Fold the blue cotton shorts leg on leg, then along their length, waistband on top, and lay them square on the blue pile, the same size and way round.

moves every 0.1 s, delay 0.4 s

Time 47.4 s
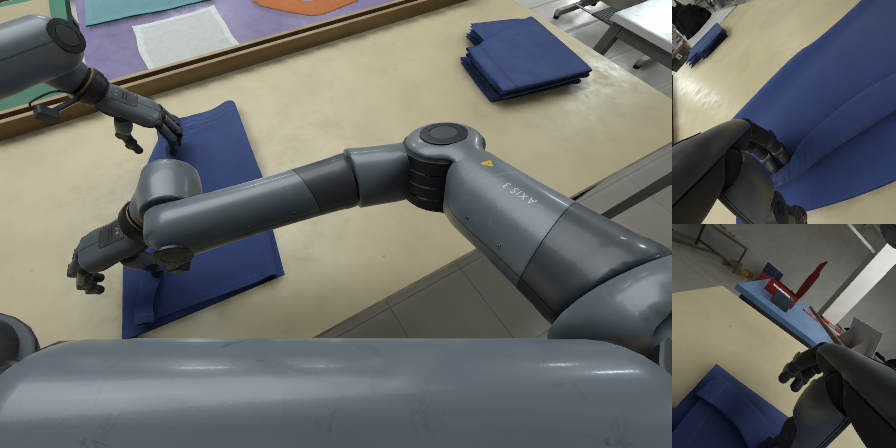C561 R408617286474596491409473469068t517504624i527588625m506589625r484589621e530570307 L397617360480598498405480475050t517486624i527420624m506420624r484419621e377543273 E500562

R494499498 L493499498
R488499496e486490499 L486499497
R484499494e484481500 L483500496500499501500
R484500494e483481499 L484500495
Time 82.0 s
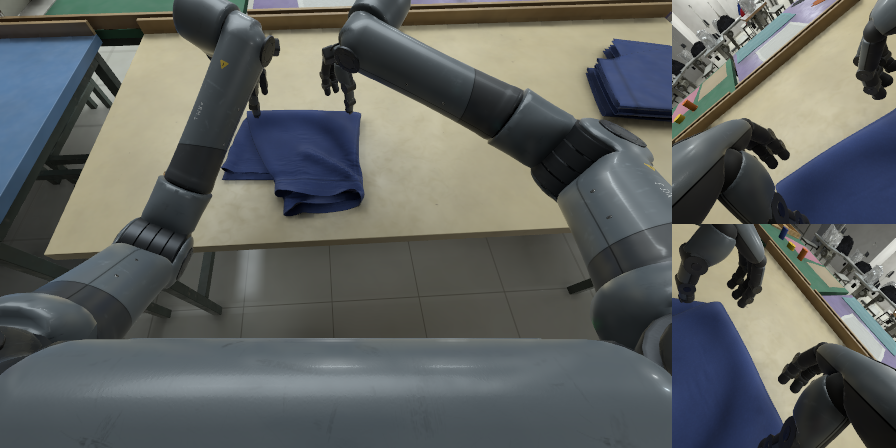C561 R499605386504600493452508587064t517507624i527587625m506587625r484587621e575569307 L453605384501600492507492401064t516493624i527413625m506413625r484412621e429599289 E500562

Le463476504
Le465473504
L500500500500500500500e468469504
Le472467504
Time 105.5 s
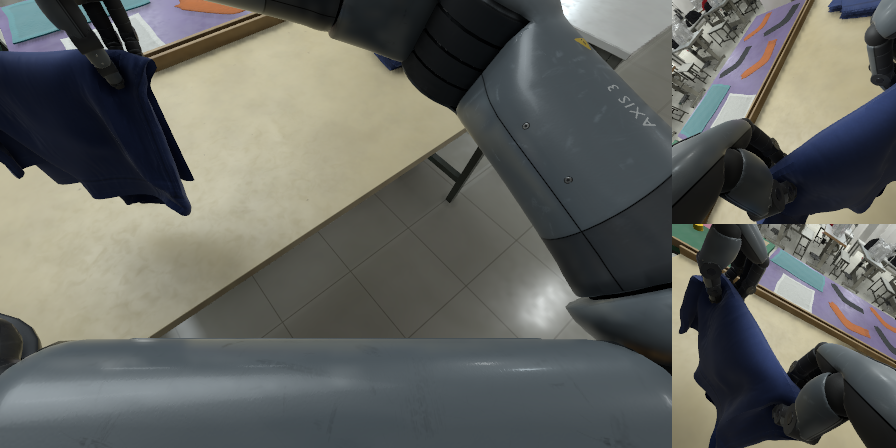C561 R427555332502597477455522586004t517541621i525562624m506561624r487557621e523531310 L382555333500597477503477403005t517460622i525439625m506439625r487444621e379511228 E500562

B500500421
B500500420
B500500420
B500500421
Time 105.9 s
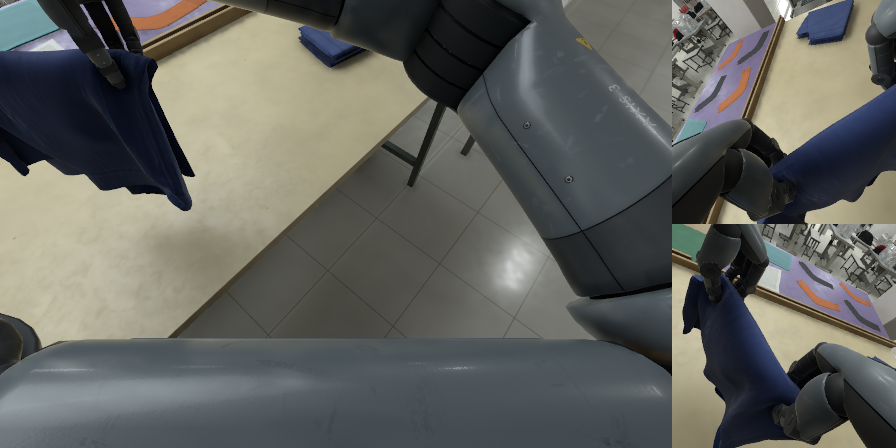C561 R427555332502597476455522586004t517541621i525562624m506561624r487557621e522532310 L382555333500597476503476403005t517460622i525439625m506439625r487444621e379511228 E500562

Rt504524488 B500500423
B500500427
B500500432
B500500439
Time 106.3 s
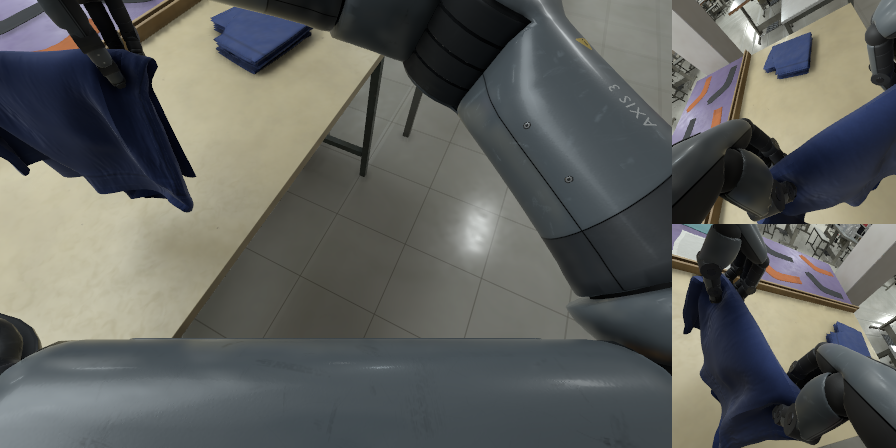C561 R427555332502597476455522586004t517541621i525562624m506561624r487557621e522532310 L382555333500597476503476403005t517460622i525439625m506439625r487444621e379511228 E500562

B500500446
B500500454
B500500462
R499499499 L499500498 B500500471
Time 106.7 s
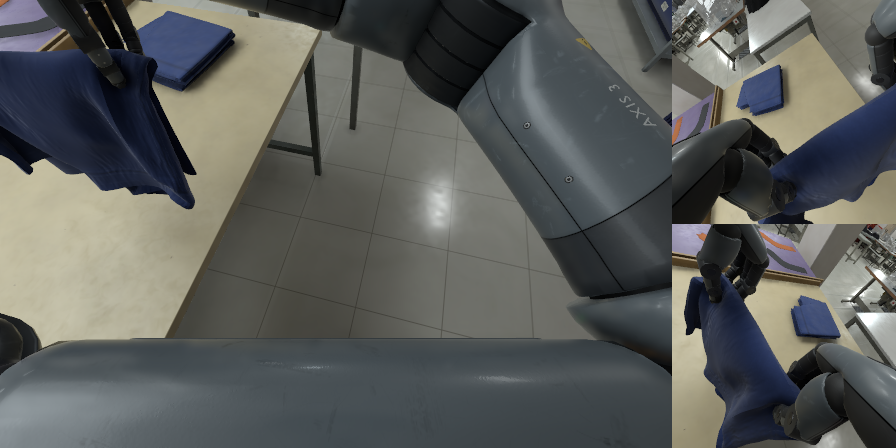C561 R427555332502597476455522586004t516541621i525562624m506561624r487557621e522531310 L382555333500597476503476403004t517460622i525439625m506439625r487444621e379511228 E500562

B500500481
L499499499 B500500492
R499500498 L499499499 B503500500
B508500505
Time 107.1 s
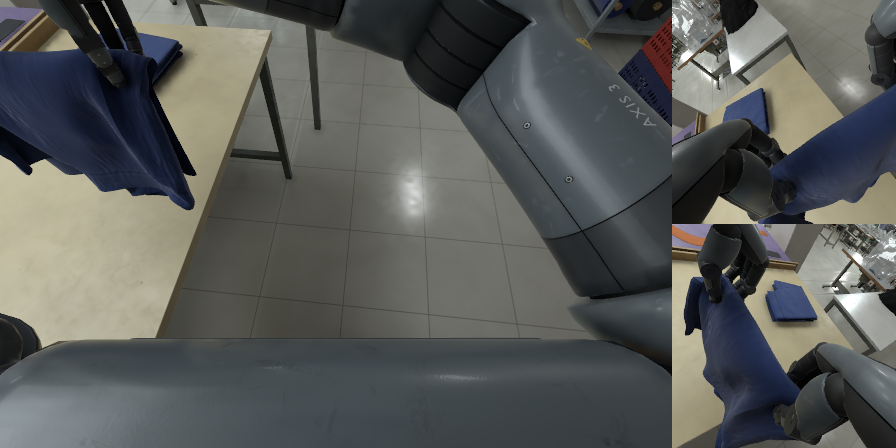C561 R427555332502597476455522586004t516541621i525562624m506561624r487557621e524532310 L382555333500597476503476403004t517460622i525439625m506439625r487444621e379511230 E500562

B516500509
B524500512
B531500515
B538501519
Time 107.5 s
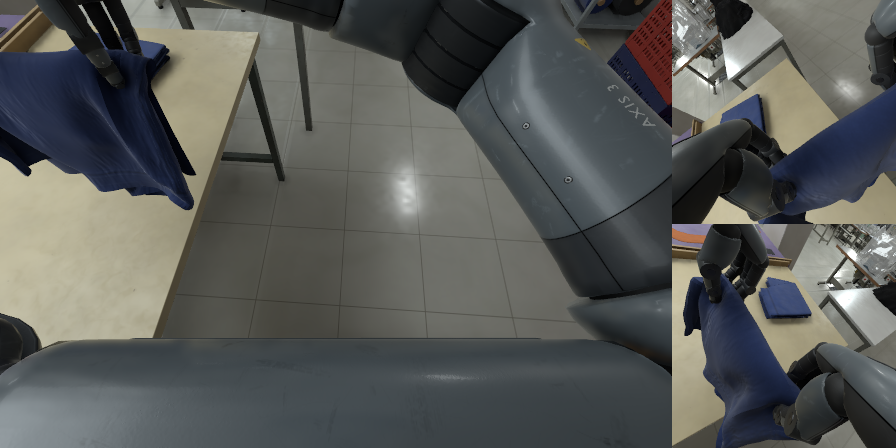C561 R427555332502597477455522586004t516541621i525562624m506561624r487557621e525532310 L382554333500597477503477403004t517460622i525439625m506439625r487444621e379511231 E500562

B544501522
R499499500 L499500500 B550501524
L499500500 B555501525
B559502528
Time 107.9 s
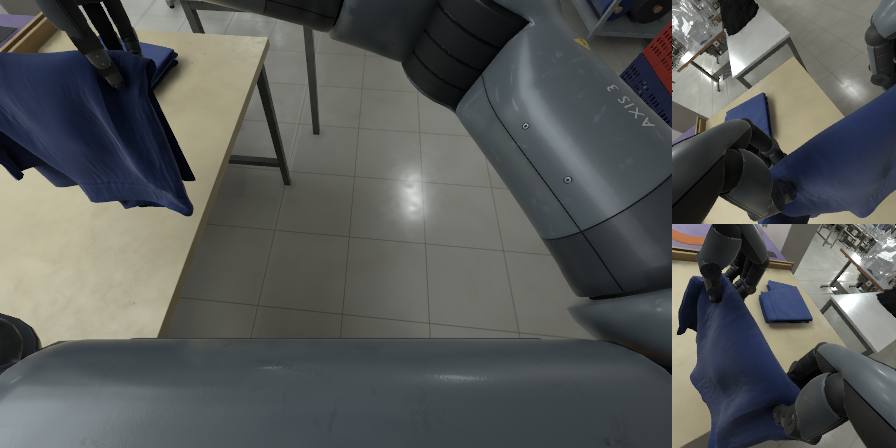C561 R427555332502597477455522586004t516541621i525562624m506561624r487557621e525532307 L382555333500597477503477403004t517460622i525439625m506439625r487444621e379511230 E500562

L500500501 B563502530
B566502530
B569502531
B570502532
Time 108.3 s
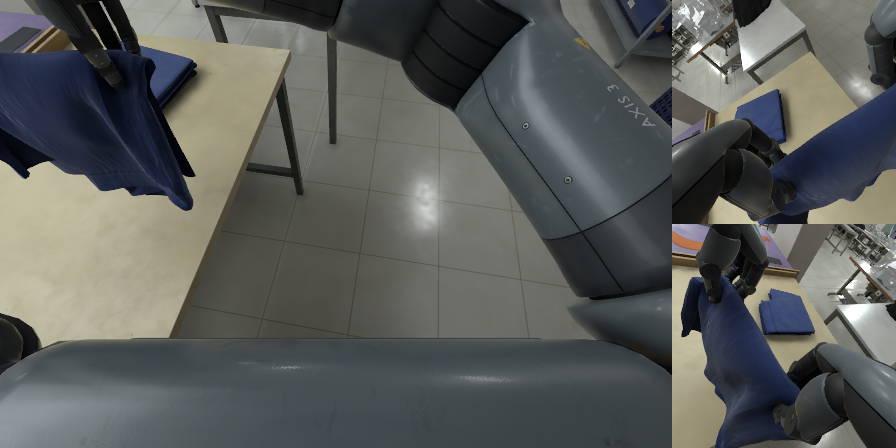C561 R427555332502597477455522586004t516541621i525562624m506561624r487557621e525531306 L382555332500597477503477403004t517460622i525439625m506439625r487444621e379511229 E500562

B570502533
B570502533
B569502533
B567502531
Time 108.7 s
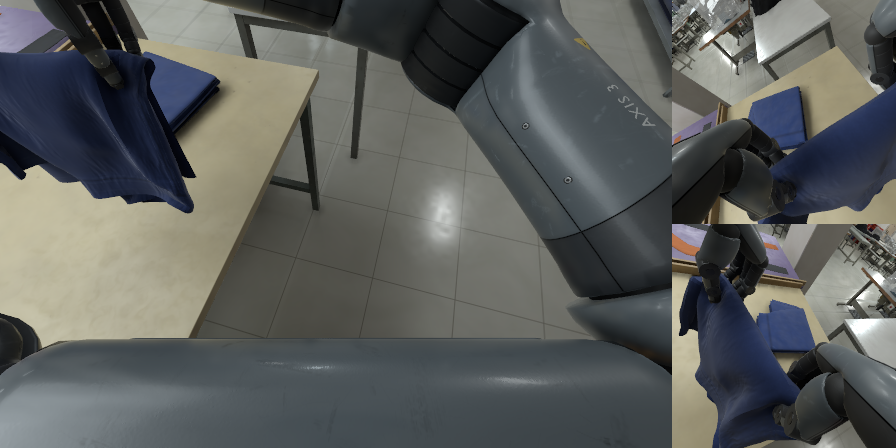C561 R427555332502597477455522586004t516541621i525562624m506561624r487557621e525531305 L382555332500597477503477403004t517460622i525439625m506439625r487444621e379511228 E500562

B564502530
B561502528
B557502526
B552501523
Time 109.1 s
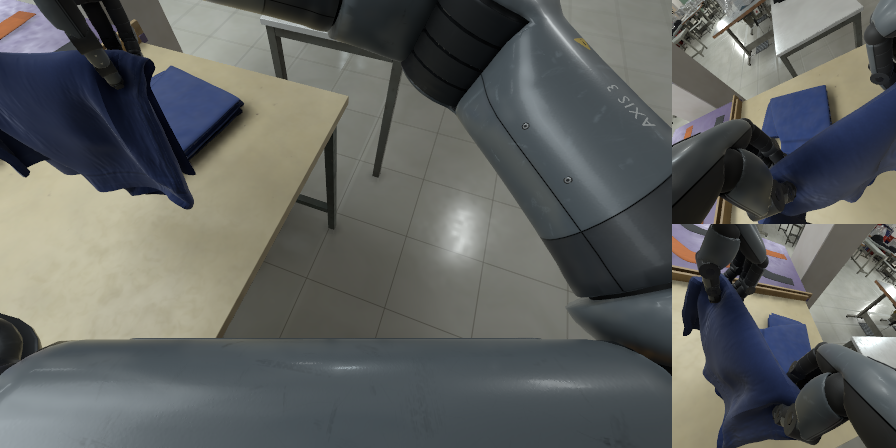C561 R427555331502597476455522586004t517541621i525562624m506561624r487557621e525531305 L382555332500597476503476403004t517460622i525439625m506439625r487444621e379511228 E500562

B546501520
B540501518
L501498498 B533501516
B526501512
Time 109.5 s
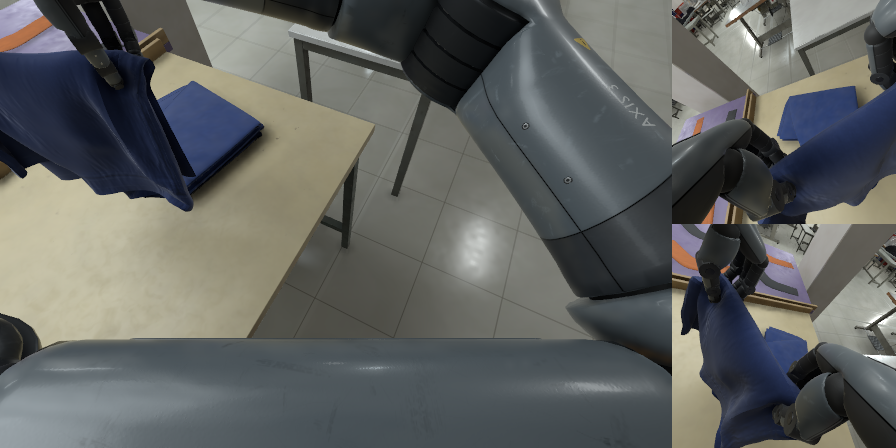C561 R427555331502597476455522586004t517541621i525562624m506561624r487557621e525531306 L382555332500597476503476403004t517460622i525439625m506439625r487444621e379511228 E500562

R501499498 B519501508
L501499498 B511500504
hold
hold
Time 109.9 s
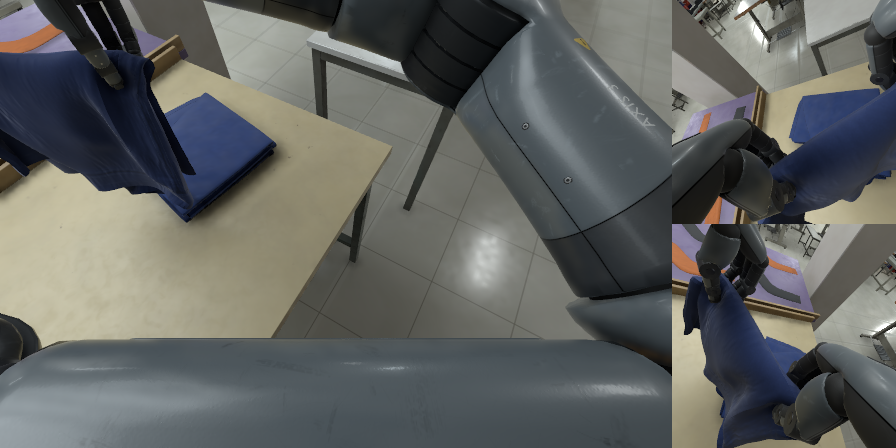C561 R427555331502597476455522586004t517541621i525562624m506561624r487557621e525531307 L382555332500597476503476403004t516460622i525439625m506439625r487444621e379511229 E500562

hold
hold
hold
hold
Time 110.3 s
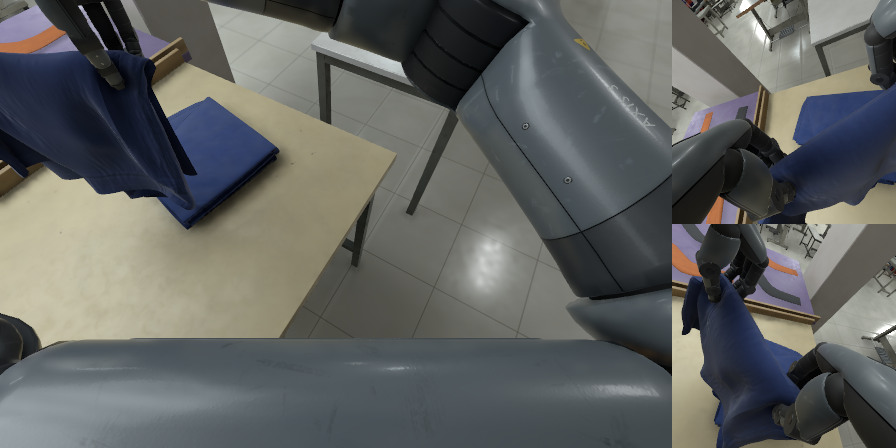C561 R427556332502597476455522586004t517541621i525562624m506561624r487557621e524531309 L382555332500597476503476403004t516460622i525439625m506439625r487444621e379511230 E500562

hold
hold
hold
hold
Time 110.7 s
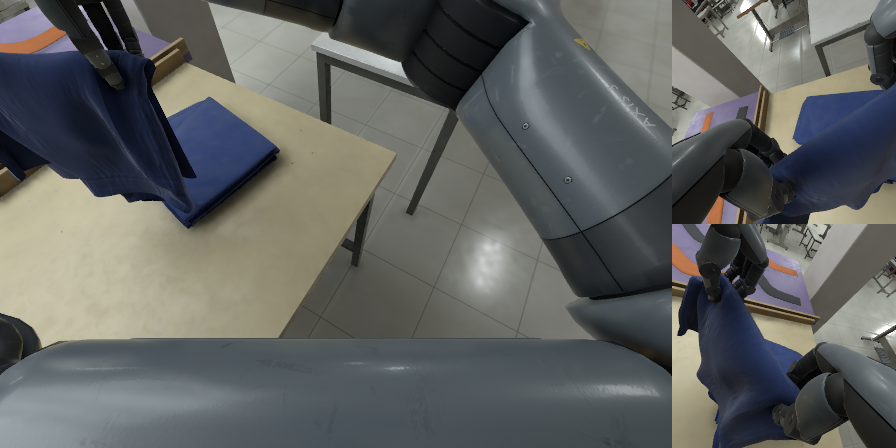C561 R427556332502597476455522586004t517541621i525562624m506561624r487557621e525532309 L382555332500597476503476403004t516460622i525439625m506439625r487444621e379511231 E500562

hold
hold
hold
hold
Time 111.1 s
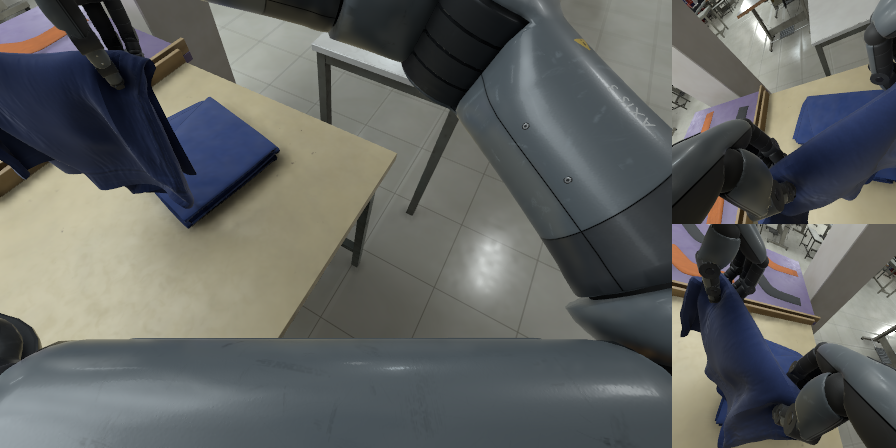C561 R427555332502597477455522586004t517541621i525562624m506561624r487557621e524532310 L382555332500597476503476403004t516460622i525439625m506439625r487444621e379511231 E500562

hold
hold
hold
hold
